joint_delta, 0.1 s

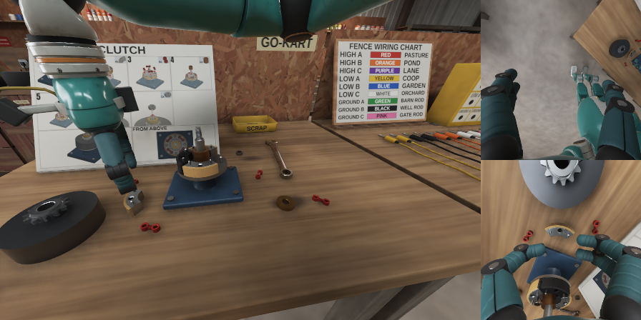R joints 83 44 -68 100 82 -91 82, 451 -90 58, 0 -2 -100, 99 -16 0, 42, tips 0 -30 129, 12 29 131, -12 29 131. L joints 131 80 -88 77 -64 115 -62, 445 356 425, 0 0 -100, 0 -100 0, 126, tips 0 75 145, 12 -74 147, -12 -74 147. Torso joints 474. Base. Head -46 30. Camera 171 -65 212, 60 -62 -50, -72 -70 0

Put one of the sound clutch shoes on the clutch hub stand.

R484481493480478520519499t500500500i500500501m500499500
